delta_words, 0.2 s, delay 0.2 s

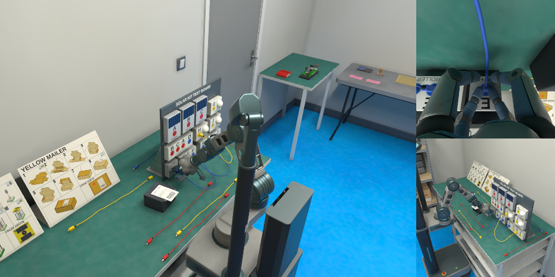R -112 1142 1469, -56 73 39, -83 -48 -29, 29, tips 0 -29 157, 28 0 157, 0 19 158, -18 0 158. Base. Camera 1214, 2 53 85, 100 -4 0

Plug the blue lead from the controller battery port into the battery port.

R left 4 down 2 away 2 tipaway 0 close 15t500499500i500500500m500486493r513500494 B500500500
